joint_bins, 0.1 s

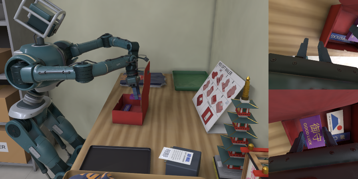R joints 93 2 -91 62 82 -85 62, 568 32 105, 21 0 -98, -1 -100 0, 49. L joints 105 42 -101 89 107 -83 47, 512 188 143, 1 -15 -99, 2 -99 15, 28. Torso joints 315. Base. Camera 785 -1233 617, -17 92 -35, 98 18 -1

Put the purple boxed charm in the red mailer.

121 126 126 125 124 133 127 108 128 128 128 128 128 128 128 65 128 128 128 128
